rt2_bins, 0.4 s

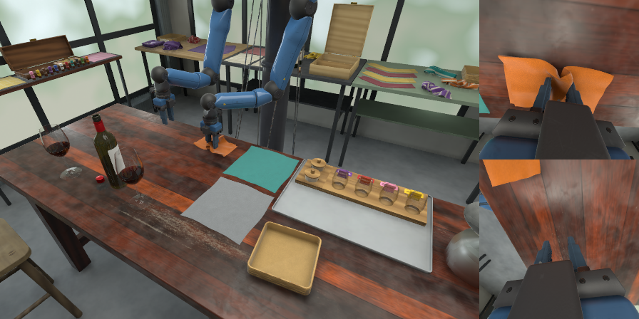R 517 -232 113, 0 0 -100, 100 9 0, 34. L 445 -14 14, 0 0 -100, 2 -100 0, 32. Base. Camera 1246 762 724, -64 -49 -59, -60 80 -1

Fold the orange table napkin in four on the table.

0 128 128 128 128 128 128 161 128 128 128 128 128 128 191 128 128 128
